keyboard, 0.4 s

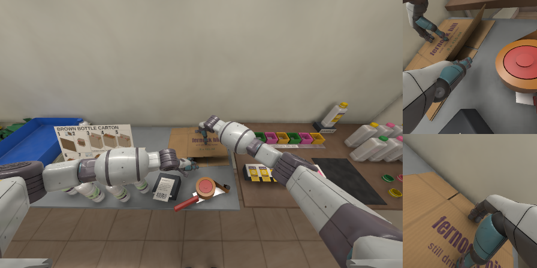R 16 741 702, 0 100 1, -25 -2 97, 98, tips 21 -3 153, 34 115 155, 9 117 154. L -109 752 375, -13 96 -23, -44 -26 -86, 38, tips 72 -128 92, 37 -177 120, 3 -195 118. Base. Head 0 46. Camera 1532, 0 71 70, 100 0 0

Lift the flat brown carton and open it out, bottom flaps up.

R> x15 thumb 0 3 0 middle 0 -1 0 L> a2 f5 s3 index 0 -2 -3 middle 2 1 2
